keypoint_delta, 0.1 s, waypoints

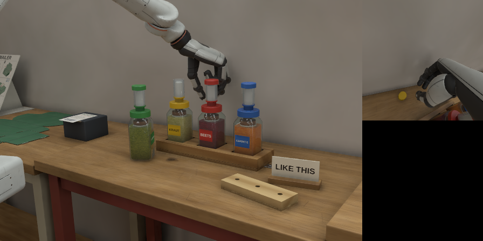R 80 236 1316, 5 98 18, 97 -9 23, 15, tips 22 49 176, 33 85 178, 9 85 178, -14 57 93, -30 55 84. Base. Camera 393, -1 24 97, 100 3 0

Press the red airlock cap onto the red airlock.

R503480485501500497489501503t500500500i501499500m500499500r500500500l500500500 B500500500
